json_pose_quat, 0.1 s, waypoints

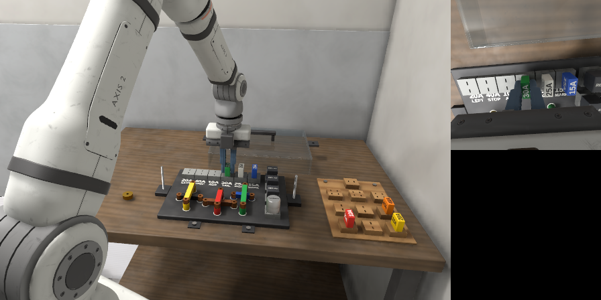R 584 28 42, 0 0 -100, 36 -93 0, 13. Base. Camera -94 -317 458, 80 42 -43, 47 -88 1
{"arm": {"position": [0.584, 0.028, 0.042], "rotation": [0.001, -0.983, -0.185, -0.001], "gripper": 0.013}, "base": [0.000, 0.000, 0.000]}

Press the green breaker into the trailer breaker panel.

{"arm": {"position": [0.584, 0.028, 0.027], "rotation": [0.001, -0.982, -0.186, 0.004], "gripper": 0.000}}
